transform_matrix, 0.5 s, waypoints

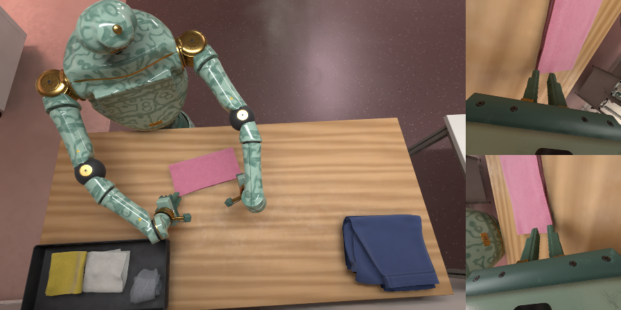R 506 -6 54, -59 37 -72, 77 -4 -64, 16. L 524 263 52, -62 2 -79, -79 3 62, 16. Base. Camera 798 130 1108, -34 13 -93, 35 94 0
right matrix: 0.262 0.768 -0.585 0.506 0.930 -0.038 0.366 -0.006 0.259 -0.640 -0.723 0.054; gripper: 0.016
left matrix: -0.034 -0.785 -0.618 0.524 -0.999 0.029 0.018 0.263 0.004 0.619 -0.786 0.052; gripper: 0.016
base: 0.000 0.000 0.000

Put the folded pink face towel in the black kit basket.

right matrix: 0.292 0.769 -0.568 0.507 0.924 -0.072 0.377 -0.004 0.249 -0.635 -0.732 0.057
left matrix: -0.035 -0.802 -0.597 0.523 -0.999 0.029 0.019 0.265 0.002 0.597 -0.802 0.057
